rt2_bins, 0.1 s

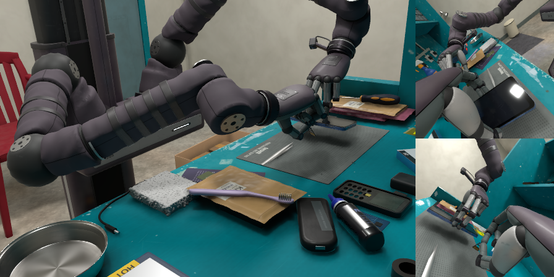R 664 48 833, 16 62 -77, 20 74 64, 0, tips 17 36 121, 18 48 122, 6 36 73, -9 34 64, -22 33 57. L 616 168 817, 0 -13 -99, -3 99 -13, 71, tips 15 3 140, 23 -83 140, 7 -83 141, -9 -37 58, -24 -36 52. Camera 1054 -662 1136, -65 67 -37, 73 68 -7

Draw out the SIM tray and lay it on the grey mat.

0 128 128 126 127 128 126 255 128 128 128 128 128 128 128 128 128 128 128 128 128 128 128 128 128 127 132 129 128 130 128 128 128 128 128 128 128 128 128 128 128 128 128 128 128
